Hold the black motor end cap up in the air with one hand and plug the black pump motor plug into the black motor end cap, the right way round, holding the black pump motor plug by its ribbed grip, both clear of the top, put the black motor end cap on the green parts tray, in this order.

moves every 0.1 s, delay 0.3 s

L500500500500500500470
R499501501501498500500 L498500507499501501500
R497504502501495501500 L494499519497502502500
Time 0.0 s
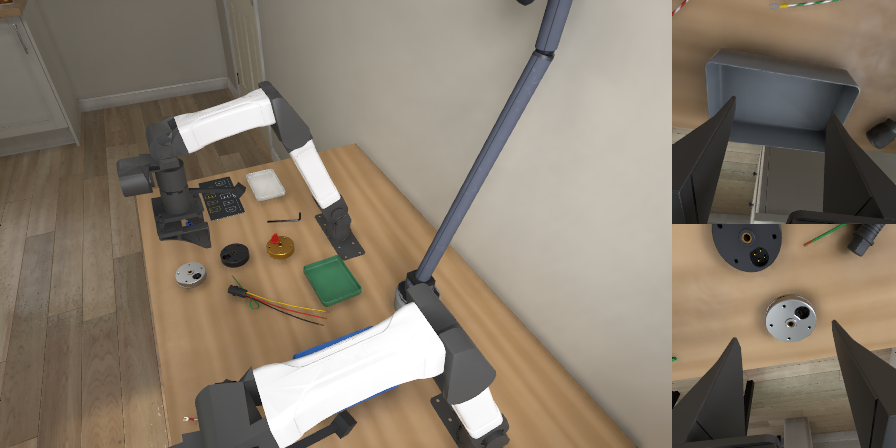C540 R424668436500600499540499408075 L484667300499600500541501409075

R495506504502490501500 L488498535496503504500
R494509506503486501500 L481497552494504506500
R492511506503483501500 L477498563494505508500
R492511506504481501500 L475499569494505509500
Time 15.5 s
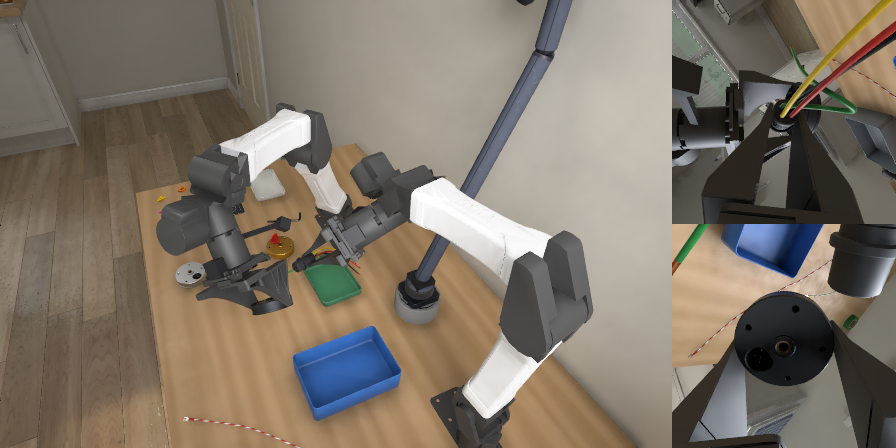C540 R473649370541578452577442472071 L485641387417551476555567450019

R522475493492503474500 L496497490
R517476496492502478500 L496498493503498503500
R513478496493501483500 L497498496
hold
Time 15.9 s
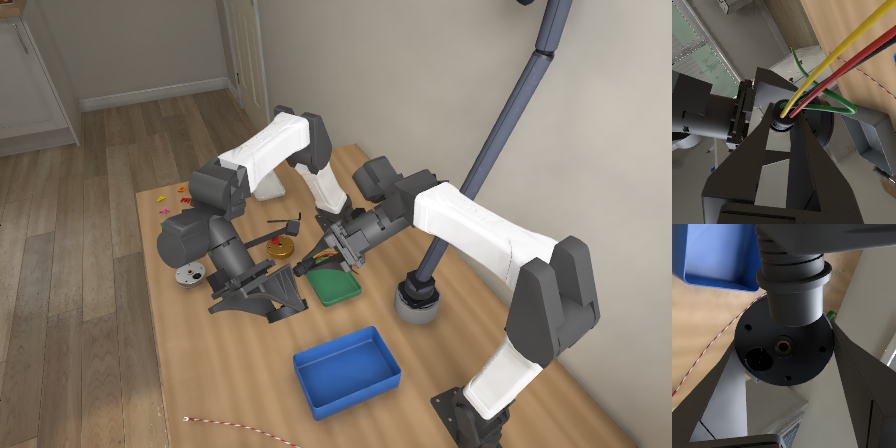C540 R479647366554565447558425468071 L485640384417549474556569455019

hold
hold
hold
hold
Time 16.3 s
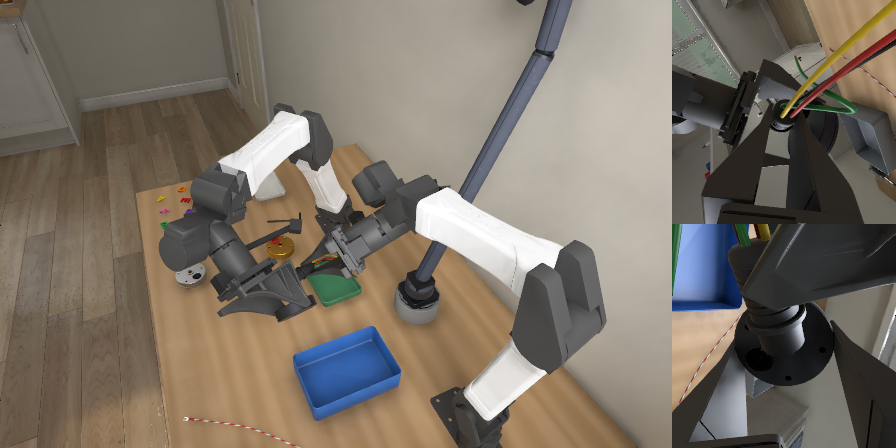C540 R482645366561556444547417468071 L485641382417549473556571457019

hold
hold
hold
R505485498495500494508 L504505492500500502500
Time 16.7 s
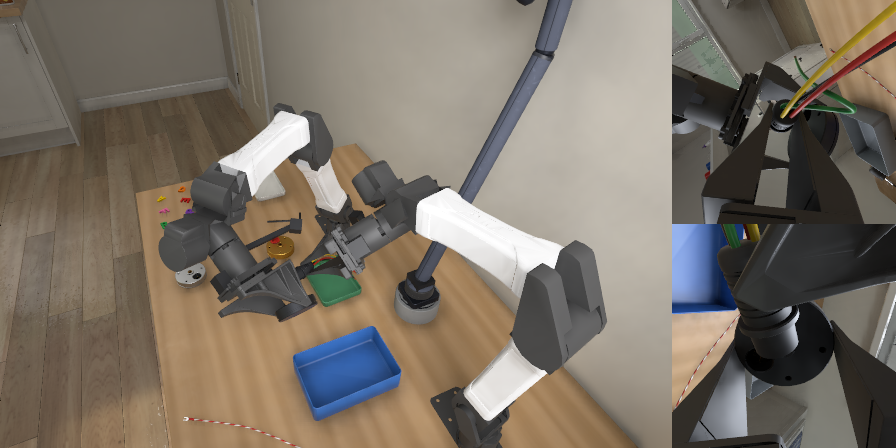C540 R483644366562555444546417469071 L484640382417548473555571457019

L510512485499499504500
R506485499 L514516481498499503500
R506484499496499493500 L513514482497498503500
L509509486
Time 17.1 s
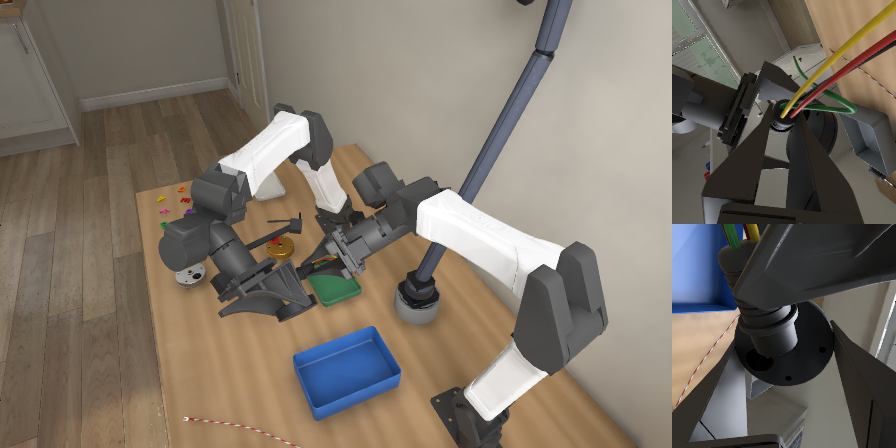C540 R483644366562555444545416469072 L486642380417548473555571457019

R507484500 L507507487
L507508485
R508486501498499492500 L507507484500499501500
L506508482
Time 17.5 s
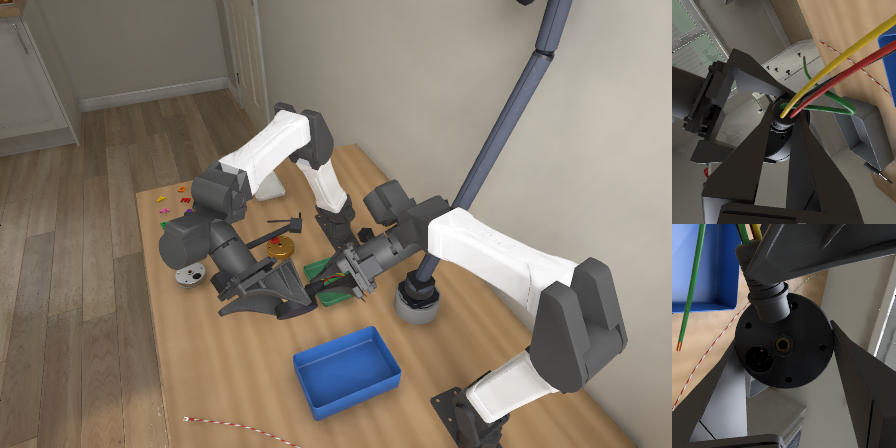C540 R482644366562554443546416470072 L489646376416546472554571455019

L504507481
L501507480498500500500
R508487502 L499505481498500501500
L499503486
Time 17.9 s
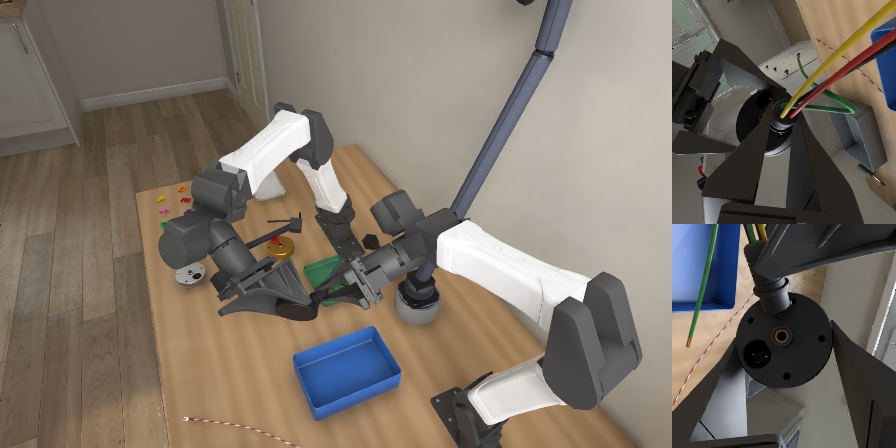C540 R483644366562554443545416470071 L491648373416546472553573458019

hold
R507487501499499492500 L502498502
R507488500498499493490 L504497509
L498498514497494503500
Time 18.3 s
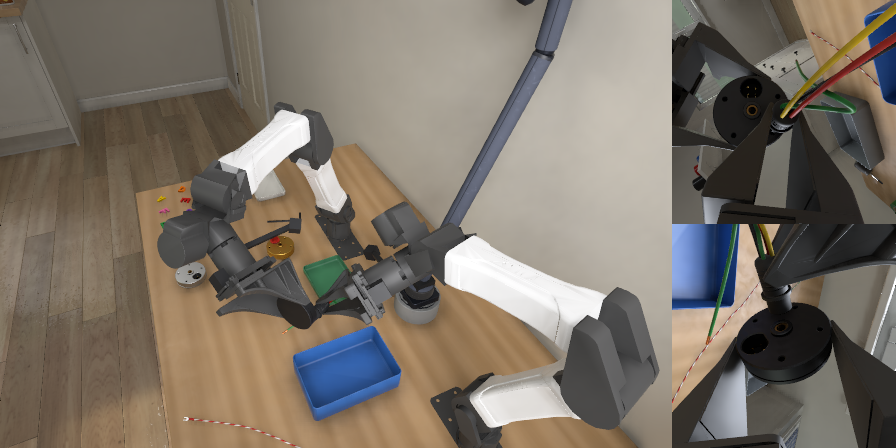C540 R482644365562554443546416471072 L492650368416546472554573458019

L489499514496489505500
L481500509494486506500
L479499503493486506500
L482497498493489505500
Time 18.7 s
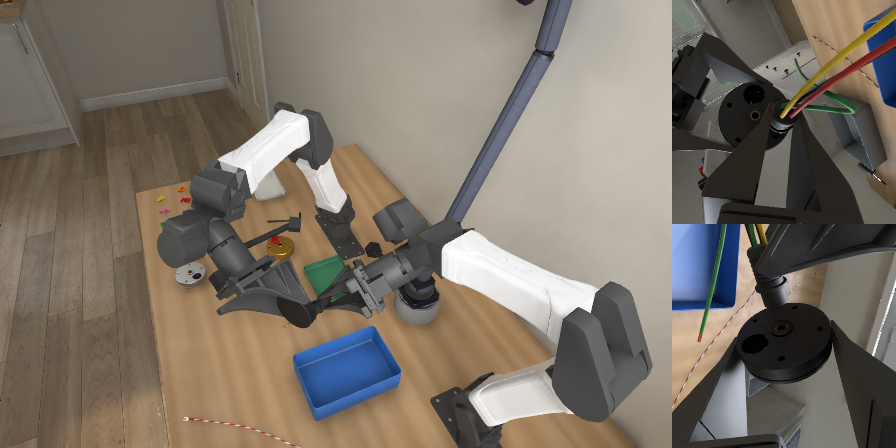C540 R482643366562554443545416470071 L492650372415545472553572456019

L488496496493492504500
hold
hold
hold
